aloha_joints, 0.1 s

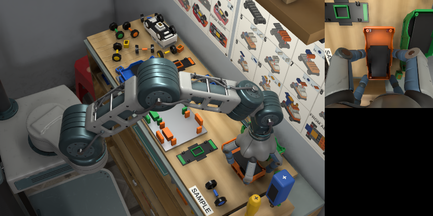R joints 66 -44 41 77 0 63 18, 561 -331 70, 0 0 -100, 76 -65 0, 91, tips 0 -54 156, 55 0 157, 0 55 157, -55 0 157. Torso joints 544. Base. Camera 51 -813 1135, 26 57 -78, 91 -42 0
[1.151, -0.760, 0.708, 1.341, 0.005, 1.093, 0.306, 0.57, 0.000, -0.054, 0.156, 0.055, 0.000, 0.157, 0.000, 0.055, 0.157, -0.055, 0.000, 0.157, 0.544, 0.000, 0.000, 0.000]

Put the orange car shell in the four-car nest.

[1.153, -0.761, 0.700, 1.344, 0.004, 1.098, 0.307, 0.47, 0.000, -0.026, 0.149, 0.009, 0.000, 0.141, 0.000, 0.010, 0.142, -0.011, 0.000, 0.142, 0.544, 0.000, 0.000, 0.000]
